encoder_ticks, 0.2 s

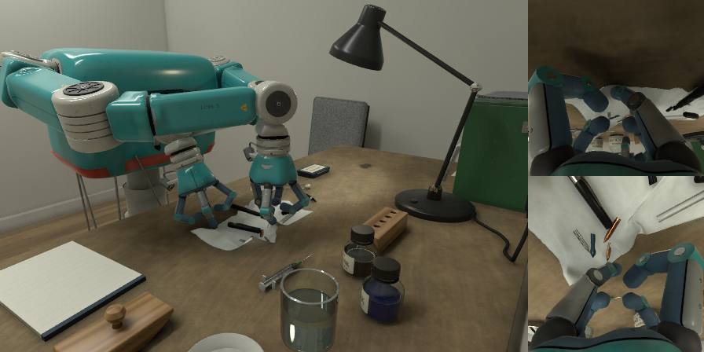R joints 84 20 -60 59 75 -95 27, 565 -57 47, 0 0 -100, 89 45 0, 6, tips 0 0 123, 19 0 91, 0 20 91, -19 0 91. L joints 88 1 -76 78 -123 94 -122, 440 -98 13, 38 10 -92, -76 60 -25, 6, tips 0 0 123, 20 0 91, 0 -19 91, -19 0 91. Torso joints 311. Camera 930 -500 315, -63 72 -31, 75 66 -1
3004,2273,1364,2724,2902,969,2353,6,0,0,123,19,0,91,0,20,91,-19,0,91,3051,2062,1181,2938,650,3117,658,6,0,0,123,20,0,91,0,-19,91,-19,0,91,311

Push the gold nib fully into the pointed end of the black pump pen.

3004,2273,1364,2724,2902,969,2353,6,0,1,123,19,0,91,0,20,91,-19,0,91,3050,2061,1180,2936,652,3116,656,12,0,6,125,20,0,91,0,-20,91,-20,0,91,311
